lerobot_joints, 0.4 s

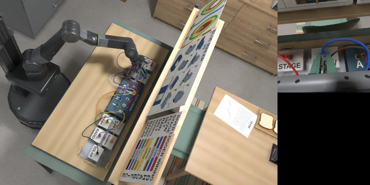R joints -28 45 53 -21 51 37, 768 241 97, 58 0 -82, -1 -100 0, 11. Torso joints 305. Base. Camera 859 -644 1667, -4 43 -90, 90 41 16
{"j1.pos": -28.2, "j2.pos": 45.5, "j3.pos": 53.2, "j4.pos": -20.6, "j5.pos": 51.4, "j6.pos": 37.4, "grip.pos": 10, "t1.pos": 304.9, "forward.pos": 0.0, "left.pos": 0.0, "turn_left.pos": 0.0}

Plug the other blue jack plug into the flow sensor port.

{"j1.pos": -28.1, "j2.pos": 45.9, "j3.pos": 54.2, "j4.pos": -21.0, "j5.pos": 50.0, "j6.pos": 37.9, "grip.pos": 0, "t1.pos": 304.9, "forward.pos": 0.0, "left.pos": 0.0, "turn_left.pos": 0.0}
